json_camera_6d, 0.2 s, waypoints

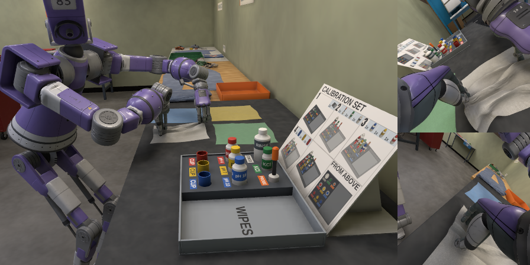R -173 -8 1334, 3 93 36, -17 -35 92, 44, tips 15 17 124, 21 76 126, 4 76 126, -13 77 122. L 9 -54 1345, 3 94 35, -17 -34 92, 0, tips 16 -43 124, 22 -51 126, 3 -45 124, -12 -47 122. Base. Camera 480, -3 -93 -36
{"right": {"position": [-0.173, -0.008, 1.334], "rotation": [-0.986, 0.090, -0.142, -0.165, -0.349, 0.923], "gripper": 0.044, "thumb": [0.015, 0.017, 0.124], "index": [0.021, 0.076, 0.126], "middle": [0.004, 0.076, 0.126], "ring": [-0.013, 0.077, 0.122]}, "left": {"position": [0.009, -0.054, 1.345], "rotation": [-0.986, 0.088, -0.145, -0.166, -0.342, 0.925], "gripper": 0.000, "thumb": [0.016, -0.043, 0.124], "index": [0.022, -0.051, 0.126], "middle": [0.003, -0.045, 0.124], "ring": [-0.012, -0.047, 0.122]}, "base": [0.000, 0.000, 0.000]}

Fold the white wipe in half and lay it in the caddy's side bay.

{"right": {"position": [-0.173, -0.005, 1.336], "rotation": [-0.986, 0.091, -0.142, -0.165, -0.349, 0.922], "gripper": 0.043, "thumb": [0.015, 0.017, 0.124], "index": [0.021, 0.076, 0.125], "middle": [0.004, 0.076, 0.126], "ring": [-0.013, 0.077, 0.122]}, "left": {"position": [0.009, -0.054, 1.345], "rotation": [-0.986, 0.088, -0.145, -0.166, -0.342, 0.925], "gripper": 0.000, "thumb": [0.021, -0.084, 0.099], "index": [0.017, -0.023, 0.111], "middle": [0.006, -0.035, 0.118], "ring": [-0.012, -0.047, 0.122]}, "base": [0.000, 0.000, 0.000]}
